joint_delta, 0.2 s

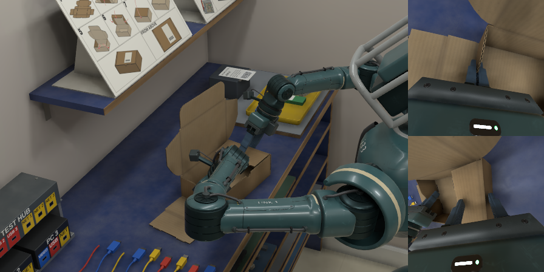R joints 88 31 -83 99 82 -69 64, 513 -24 894, 29 39 -88, 14 -92 -36, 55. L joints 96 47 -104 116 53 -70 81, 524 185 840, 59 3 -81, 6 -100 0, 2. Torso joints 271. Base. Camera -375 1181 1851, 56 -64 -52, -77 -64 -4

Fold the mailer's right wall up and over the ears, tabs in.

R523463452508413470569497 L489503493505473512513498 T499 B500500500
